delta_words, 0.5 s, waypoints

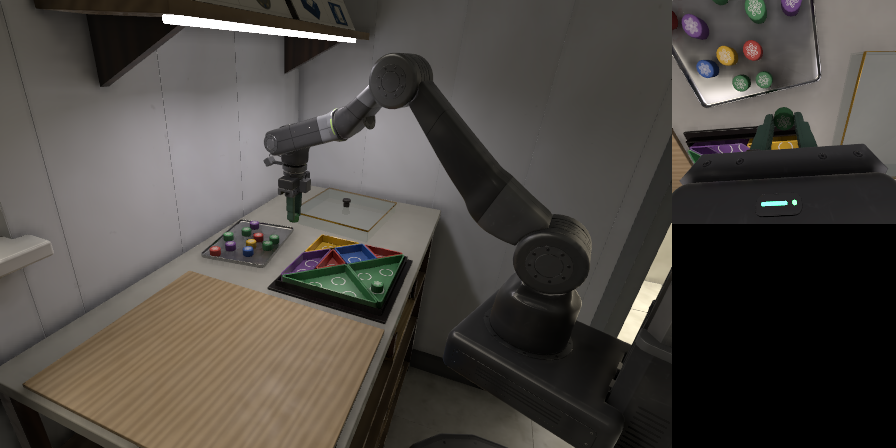R -99 451 1028, 0 100 0, 37 0 93, 29. Base. Camera 548, 2 42 91, 100 -6 0

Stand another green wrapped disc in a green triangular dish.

R right 160 up 1 near 101 tipaway 0 close 4 B500500500
